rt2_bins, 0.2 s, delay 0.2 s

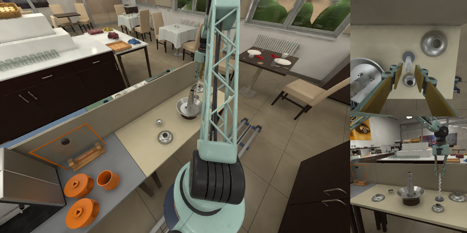R 630 -728 1018, 0 0 -100, -13 -99 0, 40. Camera 37 156 1628, 48 -45 -76, -69 -73 0

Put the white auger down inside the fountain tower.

0 128 128 128 128 128 128 198
